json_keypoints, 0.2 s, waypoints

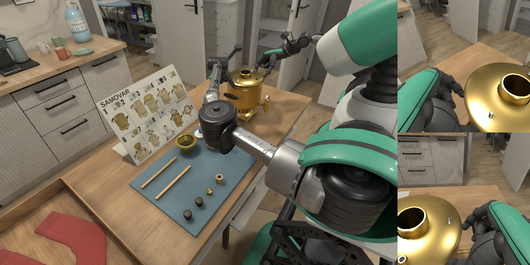R 464 -433 213, 25 49 -84, 90 -45 1, 32, tips 15 14 124, 16 78 125, 7 43 74, -10 40 66, -21 39 60. L 545 -271 211, -24 -49 -84, -90 44 0, 31, tips 15 -15 125, 15 -79 126, 6 -44 74, -10 -40 66, -21 -39 60. Base. Camera 95 520 699, 48 -59 -65, -80 -59 -6
{"right": {"points": [434.6, -491.8, 313.0, 441.2, -421.8, 212.4, 487.4, -444.8, 212.7], "thumb": [15.1, 14.3, 124.3], "index": [15.8, 78.5, 125.4], "middle": [6.7, 43.3, 73.9], "ring": [-9.9, 40.1, 66.1], "little": [-21.4, 39.1, 59.5]}, "left": {"points": [574.2, -212.9, 312.0, 522.1, -259.8, 211.2, 568.0, -282.6, 211.1], "thumb": [15.1, -15.2, 125.2], "index": [15.2, -79.2, 125.8], "middle": [6.2, -43.7, 74.1], "ring": [-9.8, -40.3, 66.2], "little": [-21.4, -39.3, 59.7]}, "base": [0.0, 0.0, 0.000]}

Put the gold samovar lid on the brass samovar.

{"right": {"points": [433.5, -493.3, 308.1, 440.2, -423.5, 207.4, 485.8, -446.2, 207.6], "thumb": [15.2, 14.3, 124.2], "index": [14.8, 78.5, 125.4], "middle": [6.6, 42.6, 73.3], "ring": [-9.9, 40.2, 66.0], "little": [-21.2, 39.1, 59.5]}, "left": {"points": [575.2, -210.9, 307.8, 523.3, -258.0, 207.2, 568.8, -280.5, 207.0], "thumb": [16.1, -15.2, 124.2], "index": [15.3, -79.0, 125.8], "middle": [6.2, -43.7, 74.0], "ring": [-9.9, -40.2, 65.4], "little": [-20.9, -39.2, 59.0]}}
